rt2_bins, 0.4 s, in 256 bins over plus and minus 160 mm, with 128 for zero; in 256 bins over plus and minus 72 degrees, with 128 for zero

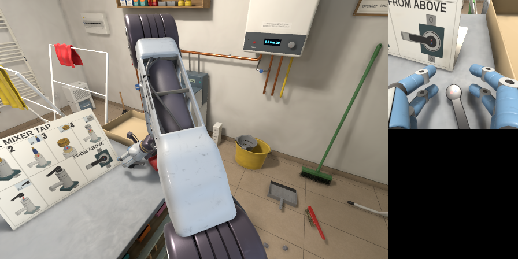R 760 -288 61, 77 10 -63, 11 -99 -1, 53, tips 19 -35 147, 18 35 147, -18 35 147, -18 -34 147. Camera 194 112 643, 38 -73 -57, -89 -46 0

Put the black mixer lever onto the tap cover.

0 128 128 110 128 128 128 147 128 128 128 128 128 128 128 128 128 128 128 128
